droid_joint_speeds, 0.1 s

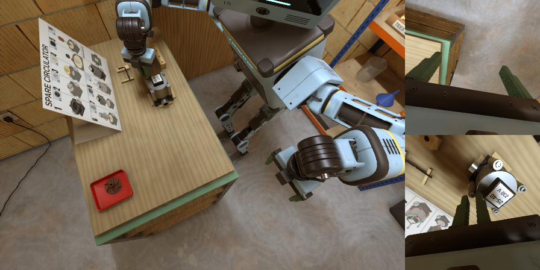R joints 125 32 -82 95 -82 102 -165, 513 -146 160, 0 0 -100, -76 65 0, 13. L joints 59 114 -12 121 119 -98 23, 307 463 232, 0 0 -100, 0 100 0, 110. Torso joints 405. Base. Camera 589 470 838, -21 -36 -91, -89 46 3

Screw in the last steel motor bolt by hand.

[-0.05, 0.04, -0.02, 0.07, -0.04, -0.05, 0.02, 0.88, 0.01, 0.00, -0.01, 0.00, 0.00, 0.00, 0.00, 0.00, 0.000, 0.000, 0.000, 0.00]
